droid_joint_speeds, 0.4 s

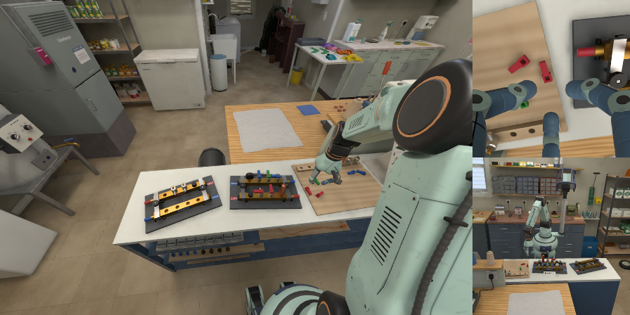R joints 25 22 108 5 44 -78, 411 -194 145, 0 1 -100, 65 76 1, 35, tips 0 -25 146, 22 13 146, -22 13 147. Torso joints 285. Base. Head -6 47. Camera 51 201 715, 68 -7 -73, -11 -99 0

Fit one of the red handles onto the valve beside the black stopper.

[0.21, 0.38, -0.07, 0.09, -0.30, -0.52, 0.75, 0.000, 0.000, 0.000, 0.000, 0.000, 0.000, 0.000, 0.000, 0.000, 0.000, 0.000, 0.000, 0.000, 0.00, 0.00]
